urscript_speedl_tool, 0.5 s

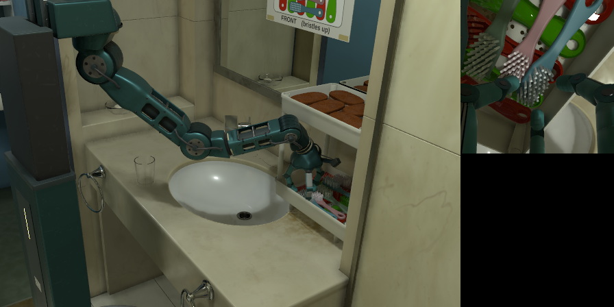R 253 759 1319, 6 100 2, -84 7 -55, 50, tips 0 -34 152, 30 17 152, -28 16 152. Base. Camera 855, 1 43 90, 100 -3 0

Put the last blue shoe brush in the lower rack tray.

speedl(in_tool([0.003, 0.001, -0.037, 0.16, 0.13, 0.00]), a=5)
rq_move(160)
set_thumb([0.000, 0.000, 0.000])
set_index([-0.007, -0.003, 0.000])
set_middle([-0.001, 0.001, 0.002])
set_base([0.000, 0.000, 0.000])
